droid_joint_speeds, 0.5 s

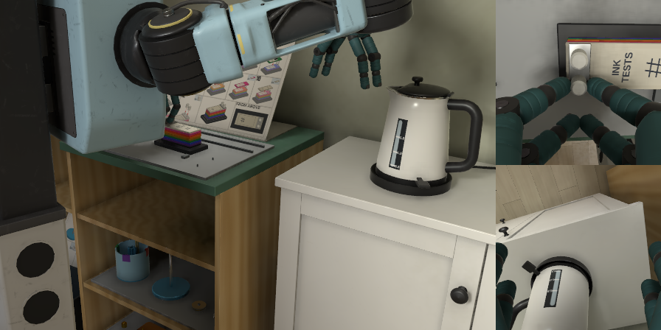R joints 111 36 -95 86 -74 98 141, 507 -160 260, 0 0 -100, 0 100 0, 112, tips 19 -66 131, 19 66 131, -19 66 131, -19 -66 131. L joints 97 82 -106 125 -95 82 -36, 378 323 84, 0 0 -100, 21 -98 0, 11, tips 18 14 132, 19 -13 131, -19 -6 132, -19 9 131. Torso joints 661. Base. Camera -339 -850 463, 62 71 -35, 76 -65 2

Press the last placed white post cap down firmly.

[0.00, 0.00, 0.00, 0.00, 0.00, 0.00, 0.00, 0.00, 0.000, 0.000, 0.000, 0.000, 0.000, 0.000, 0.000, 0.000, 0.000, 0.000, 0.000, 0.000, 0.01, 0.00, 0.01, 0.00, 0.01, 0.02, 0.00, 1.00, 0.000, -0.013, -0.003, 0.000, 0.014, -0.005, 0.000, 0.012, -0.007, 0.000, -0.009, -0.005, 0.000, 0.000, 0.000, 0.000]
